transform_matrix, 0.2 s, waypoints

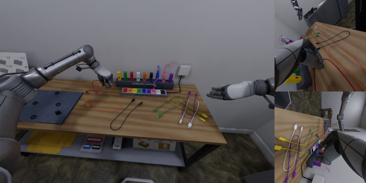R 549 -366 187, 70 26 -67, -34 94 0, 15, tips 15 29 134, 17 72 135, 7 47 81, -11 43 72. L 649 249 114, 0 1 -100, 24 97 0, 0, tips 19 -46 124, 19 -59 124, 7 -48 69, -11 -46 62. Base. Head 4 42. Camera 138 5 556, 74 6 -67, 7 -100 0
right matrix: -0.629 -0.343 0.697 0.549 -0.228 0.939 0.257 -0.366 -0.743 0.002 -0.669 0.187; gripper: 0.015; thumb: 0.015 0.029 0.134; index: 0.017 0.072 0.135; middle: 0.007 0.047 0.081; ring: -0.011 0.043 0.072
left matrix: -0.971 0.238 -0.001 0.649 0.238 0.971 0.005 0.249 0.002 0.005 -1.000 0.114; gripper: 0.000; thumb: 0.019 -0.046 0.124; index: 0.019 -0.059 0.124; middle: 0.007 -0.048 0.069; ring: -0.011 -0.046 0.062
base: 0.000 0.000 0.000
head: 0.074 0.737

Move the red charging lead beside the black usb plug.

right matrix: -0.629 -0.344 0.698 0.549 -0.228 0.939 0.257 -0.366 -0.744 0.003 -0.669 0.187; index: 0.016 0.073 0.136; middle: 0.006 0.047 0.081
left matrix: -0.971 0.238 -0.002 0.624 0.238 0.971 0.000 0.147 0.002 -0.001 -1.000 0.024; thumb: 0.020 -0.054 0.120; index: 0.021 -0.052 0.121; ring: -0.011 -0.045 0.061
head: 0.073 0.737
